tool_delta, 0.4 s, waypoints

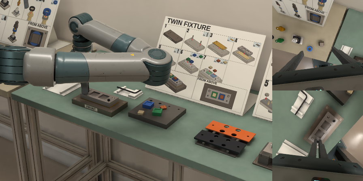R -196 763 1532, 0 100 -1, -12 -1 -99, 8. L -536 534 1892, 0 100 0, 98 0 -17, 128. Camera 817, 0 45 89, 100 1 0

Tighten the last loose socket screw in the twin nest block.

R500499500500500502515 L500500500500500500500
